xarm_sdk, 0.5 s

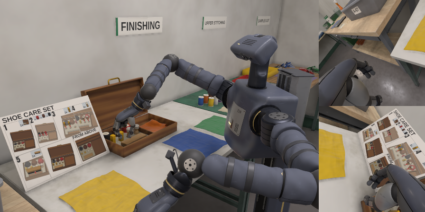R 576 -120 137, 0 0 -100, 100 1 0, 23, tips 15 28 125, 24 66 125, 6 65 125, -10 40 66, -22 39 59. L 527 437 115, -1 -1 -100, -98 -20 1, 50, tips 15 -14 125, 24 -80 125, 6 -80 125, -10 -40 66, -21 -39 59. Base. Camera 605 1041 680, -14 -93 -33, -99 14 3
right.set_servo_cartesian([576.1, -119.7, 137.2, -179.9, 0.0, 90.8])
right.set_gripper_position(203)
right.move_thumb(15.0, 27.5, 124.8)
right.move_index(24.0, 65.5, 125.3)
right.move_middle(6.2, 65.4, 125.2)
right.move_ring(-9.8, 40.0, 66.1)
right.move_little(-21.6, 38.8, 59.3)
left.set_servo_cartesian([526.5, 436.9, 115.5, 179.5, -0.3, -78.7])
left.set_gripper_position(446)
left.move_thumb(15.0, -14.3, 124.7)
left.move_index(24.1, -79.6, 125.2)
left.move_middle(6.4, -79.7, 125.3)
left.move_ring(-9.8, -40.0, 66.1)
left.move_little(-21.0, -39.3, 59.2)
base.move(0.0, 0.0, 0.0)

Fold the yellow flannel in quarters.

right.set_servo_cartesian([576.6, -119.7, 137.7, -179.9, 0.0, 90.8])
right.set_gripper_position(204)
right.move_thumb(15.2, 28.5, 124.2)
right.move_index(24.0, 65.4, 125.3)
right.move_middle(6.2, 65.3, 125.2)
right.move_ring(-9.8, 40.0, 65.7)
right.move_little(-21.1, 39.7, 58.8)
left.set_servo_cartesian([526.6, 436.9, 115.3, 179.5, -0.2, -78.7])
left.set_gripper_position(447)
left.move_thumb(15.1, -13.8, 123.8)
left.move_index(24.0, -79.7, 125.2)
left.move_middle(6.4, -79.8, 125.3)
left.move_ring(-9.8, -40.0, 66.3)
left.move_little(-21.4, -39.4, 58.7)
base.move(0.4, -0.1, 15.9)
